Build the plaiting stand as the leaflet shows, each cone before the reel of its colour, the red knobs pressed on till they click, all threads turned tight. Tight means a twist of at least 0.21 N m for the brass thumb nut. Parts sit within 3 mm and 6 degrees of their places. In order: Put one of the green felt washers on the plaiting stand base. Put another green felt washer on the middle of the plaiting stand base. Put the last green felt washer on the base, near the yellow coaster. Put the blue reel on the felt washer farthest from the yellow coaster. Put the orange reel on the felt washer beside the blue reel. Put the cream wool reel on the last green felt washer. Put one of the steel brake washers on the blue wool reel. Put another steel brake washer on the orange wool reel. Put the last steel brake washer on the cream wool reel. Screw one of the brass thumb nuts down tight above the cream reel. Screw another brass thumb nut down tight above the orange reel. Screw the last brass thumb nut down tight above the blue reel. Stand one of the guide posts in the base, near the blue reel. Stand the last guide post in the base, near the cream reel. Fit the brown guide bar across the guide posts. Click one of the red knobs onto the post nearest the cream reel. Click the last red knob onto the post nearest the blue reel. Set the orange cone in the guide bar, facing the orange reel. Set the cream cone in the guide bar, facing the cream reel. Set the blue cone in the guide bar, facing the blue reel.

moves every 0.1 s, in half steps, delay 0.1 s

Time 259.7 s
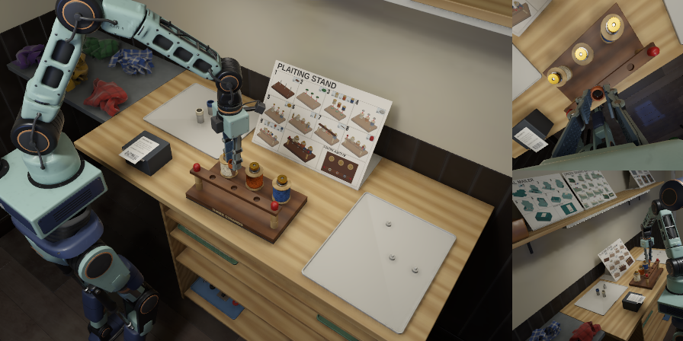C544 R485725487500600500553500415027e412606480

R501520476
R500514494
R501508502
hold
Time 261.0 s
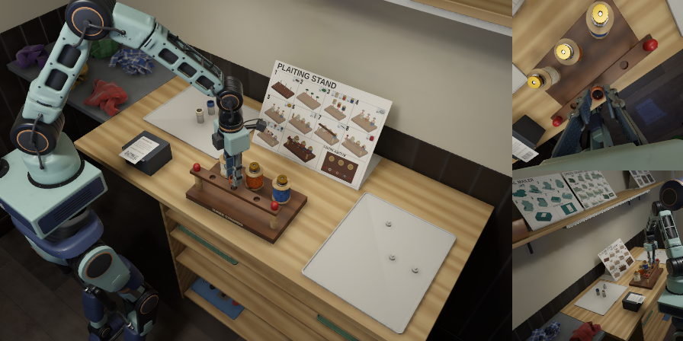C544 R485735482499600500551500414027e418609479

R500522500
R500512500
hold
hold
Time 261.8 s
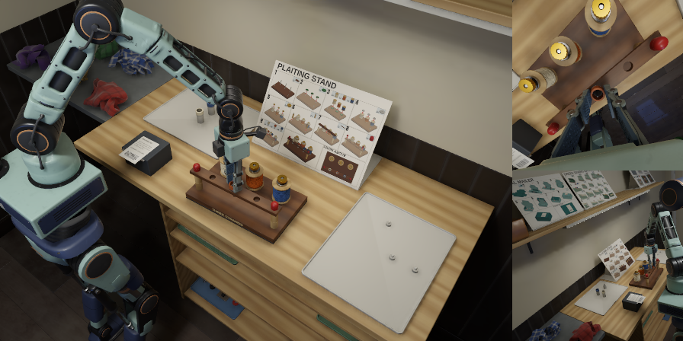C544 R485740483499600500551500414033e420611479

hold
R501488502
R499468503
R493454520
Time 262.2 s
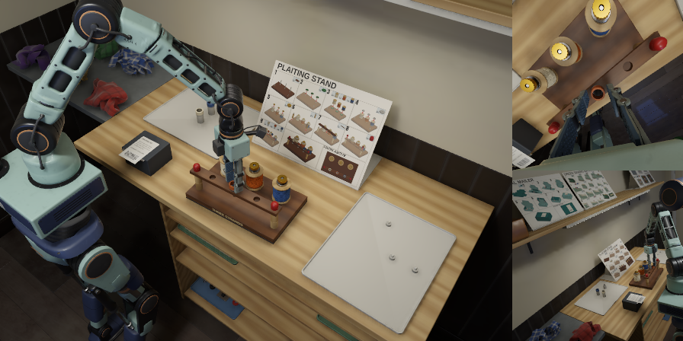C544 R485737483500600500551500414040e418610479

R482452551
R473468585
R463494609500498500500
R459512619
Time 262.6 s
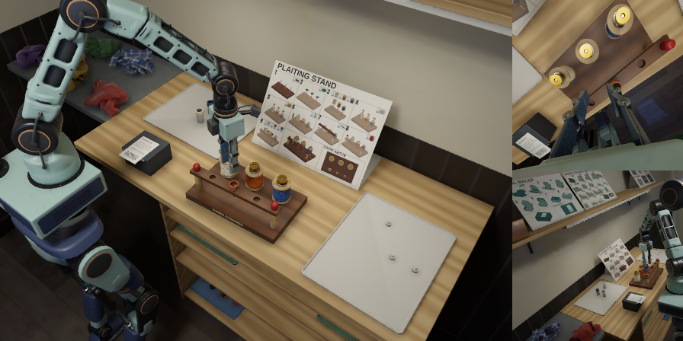C544 R480731499500600500551500414040e412606485

R459516624
R458516626
R458516622
R457518625
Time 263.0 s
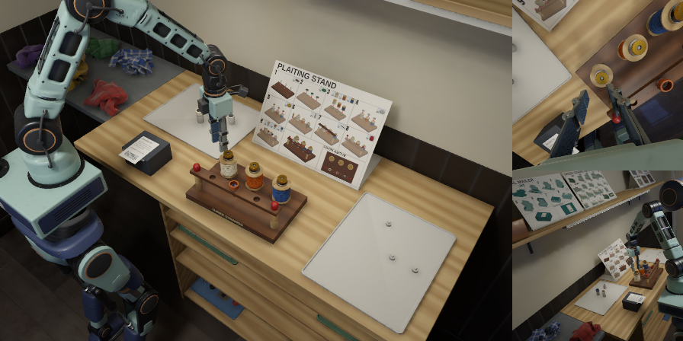C544 R472734523500600499551500414040e411607494

R459518624
R460516621502498499500
R459516624e501524554
R460516621
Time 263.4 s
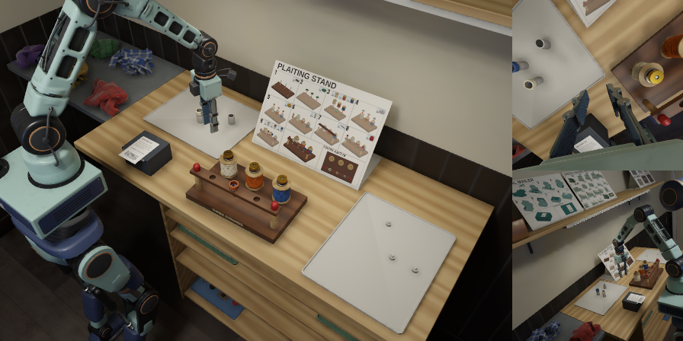C544 R462737550500600499552499415040e410611507

R460516621
R459518624
R461518614
R467518601502498499500
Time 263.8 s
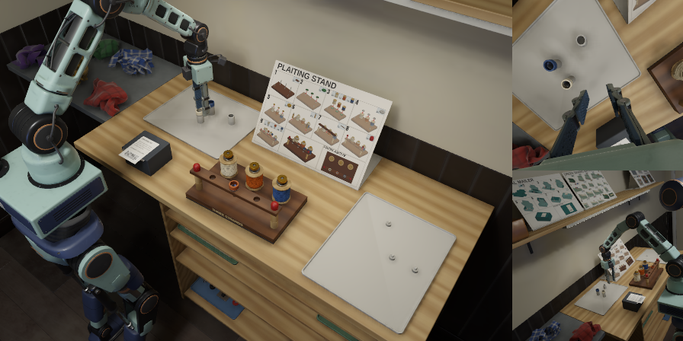C544 R453741577500600499552499415040e409618520

R472522583
R482526555
R492528527
R498522510
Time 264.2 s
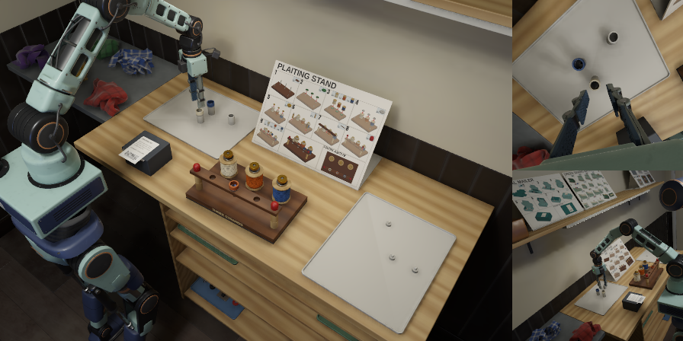C544 R448746592500600499553499415040e408626531

hold
hold
hold
hold
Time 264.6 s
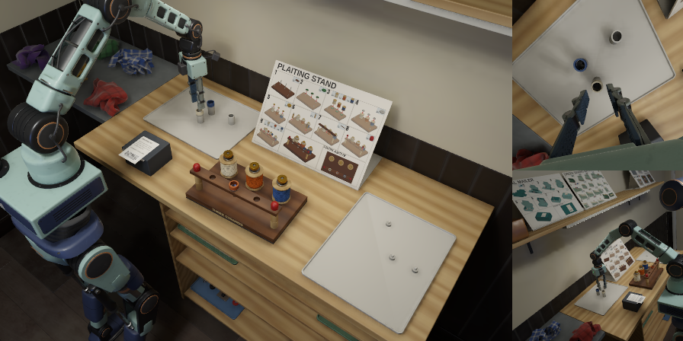C544 R448748593500600500553500415040e408628533

R503514501
R503528503
R503538503
R501536502
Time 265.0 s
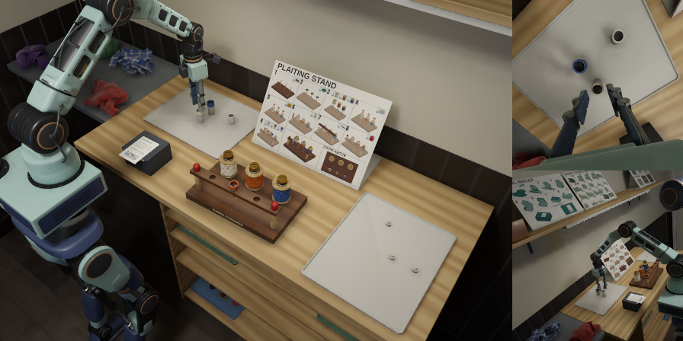C544 R448753593500600500553500415040e409631534

R500528500
R500518500
R500510500
hold
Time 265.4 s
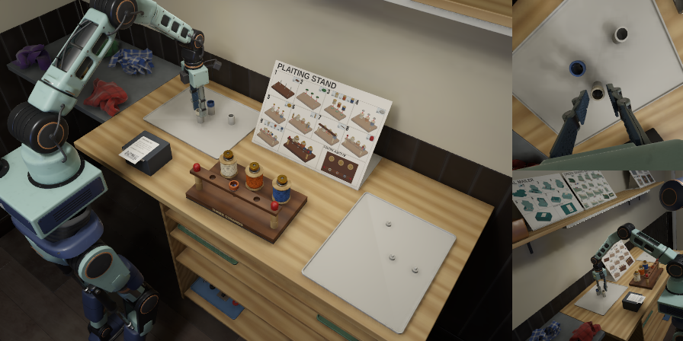C544 R448758593500600500553500415040e410633535

hold
hold
R500500500500500500483
hold
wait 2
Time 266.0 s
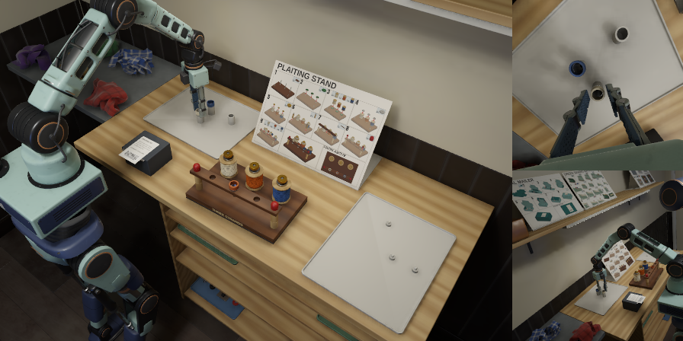C544 R448758593500600500553500415033e410633536

hold
hold
R500488500500500500495
R500468500
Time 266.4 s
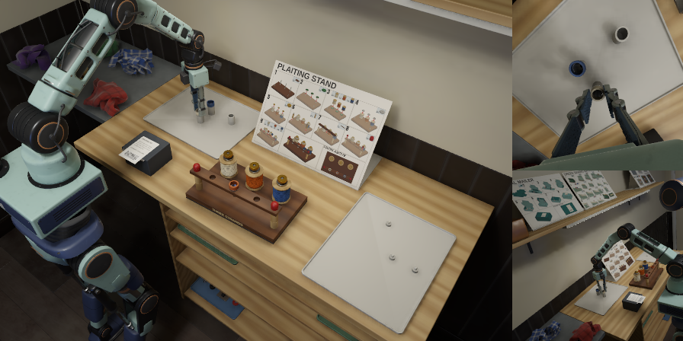C544 R448758593500600500553500415027e410633535

R501444493
R502424484
R508424458
R518440419
